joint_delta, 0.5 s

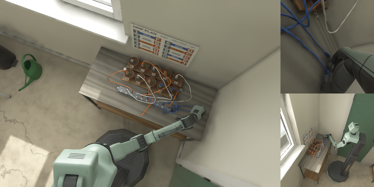R joints 45 22 79 9 -55 -54, 572 -475 2, -2 -49 -87, 100 -5 1, 12, tips 22 34 129, 23 78 130, 8 52 89, -13 48 80. Torso joints 593. Base. Camera 212 -150 1519, 23 10 -97, 38 -93 0

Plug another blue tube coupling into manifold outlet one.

R500500494499503499491t500505500i500493500m500500500r500500500
